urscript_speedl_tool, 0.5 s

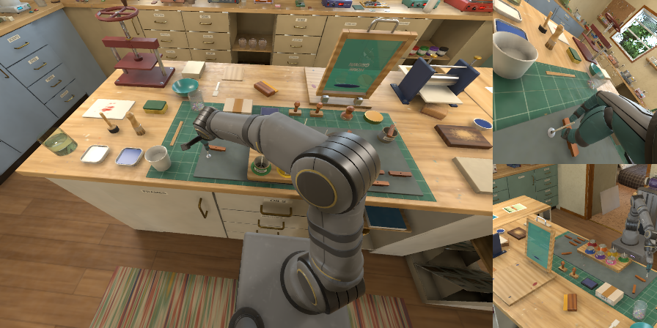R -146 494 437, 0 100 1, -41 0 91, 7, tips 13 25 105, 13 54 105, 6 37 62. Base. Head 6 54. Camera 572, 0 81 58, 100 0 0

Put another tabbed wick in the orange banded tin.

speedl(in_tool([-0.001, 0.000, 0.000, 0.00, 0.00, 0.00]), a=5)
rq_move(255)
set_thumb([-0.001, 0.017, 0.000])
set_index([0.001, -0.018, 0.000])
set_middle([0.000, 0.000, 0.000])
set_base([0.000, 0.000, 0.000])
set_head([0.00, 0.00])
